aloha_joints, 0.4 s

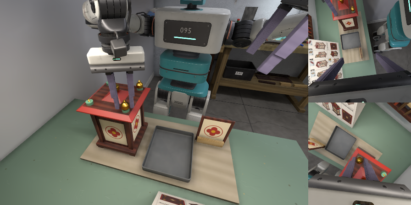R joints 105 14 -89 62 -80 101 19, 553 -88 273, 0 -1 -100, 51 -86 1, 33. L joints 131 60 -94 99 -51 103 -36, 386 245 409, 2 -31 -95, -100 -8 0, 128. Torso joints 371. Base. Camera 840 122 552, -73 -28 -62, -37 93 1
[2.288, 1.041, -1.638, 1.722, -0.886, 1.799, -0.631, 1.00, 1.830, 0.245, -1.559, 1.089, -1.389, 1.755, 0.325, 0.26, 0.371, 0.000, 0.000, 0.000]

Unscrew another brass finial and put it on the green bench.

[2.289, 1.042, -1.638, 1.722, -0.886, 1.799, -0.631, 1.00, 1.860, 0.238, -1.620, 1.075, -1.333, 1.728, 1.279, 0.26, 0.371, 0.000, 0.000, 0.000]
